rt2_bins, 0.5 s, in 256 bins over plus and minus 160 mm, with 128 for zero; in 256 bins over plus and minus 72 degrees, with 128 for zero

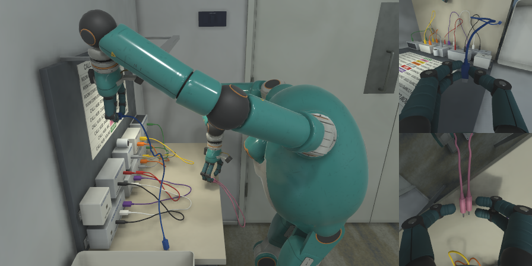R 308 -116 16, 5 -3 -100, 54 84 0, 32, tips 0 -25 129, 12 24 130, -12 23 131. L 564 280 439, 7 -44 -89, 0 90 -44, 8, tips 0 13 144, 12 -13 146, -12 -13 147. Base. Camera 339 1010 682, 2 -93 -38, -100 -2 -1

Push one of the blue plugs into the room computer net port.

0 128 128 117 128 129 128 192 128 128 128 128 128 128 128 128 128 126 119 105 128 128 128 255 128 128 128 128 128 128 128 128 128 128 128 128
